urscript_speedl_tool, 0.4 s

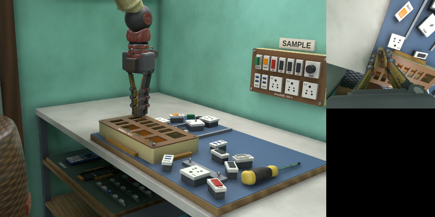R -71 297 1144, 0 100 1, 87 0 -49, 15. Camera 380, 1 25 97, 100 -2 0

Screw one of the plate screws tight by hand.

speedl(in_tool([0.001, 0.002, 0.000, 0.00, 0.00, -0.25]), a=5)
rq_move(226)
